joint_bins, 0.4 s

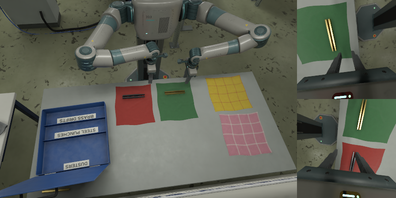R joints 99 27 -97 134 94 -82 17, 402 -75 1031, -1 -1 -100, 100 -2 -1, 74. L joints 105 42 -121 140 81 -68 6, 400 192 956, 0 0 -100, -100 1 0, 41. Torso joints 760. Base. Camera 1074 -201 2045, -45 9 -89, 12 99 4

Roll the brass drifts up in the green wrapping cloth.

110 92 116 105 106 136 142 88 124 126 123 126 120 131 130 81 128 128 128 128
